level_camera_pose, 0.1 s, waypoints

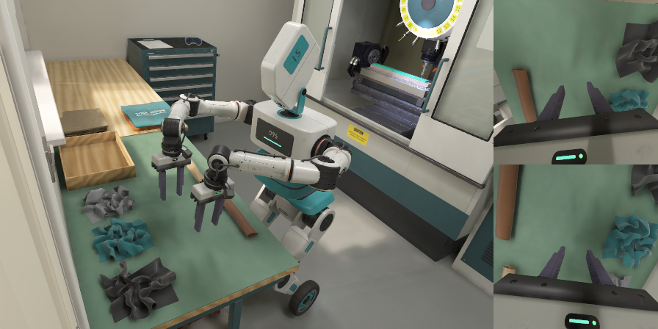R -214 742 995, -2 100 -8, -78 -7 -62, 54. L -70 735 836, -13 99 4, -77 -7 -64, 56. Base. Camera 837, 4 51 86, 100 -8 0
R446686499498600492422493438054 L483684459487599504423493436056 B500500500

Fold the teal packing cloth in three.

R447686498498600492420493440054 L482684458488599504420493440056
